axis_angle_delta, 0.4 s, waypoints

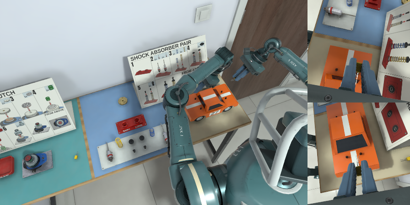R 530 -186 981, -4 58 -82, 100 9 1, 11. L 506 36 992, -5 50 -87, 100 10 0, 11. Base. Camera -38 327 1832, 53 -8 -85, -23 -97 -5

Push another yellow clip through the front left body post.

right position: 0.5 -0.8 -3.4; rotation: 0.00 0.00 1.00 0.5; gripper: 0.0
left position: 0.1 0.7 -3.4; rotation: -0.37 -0.81 0.45 1.1; gripper: 0.0
base: 0.0 0.0 0.0
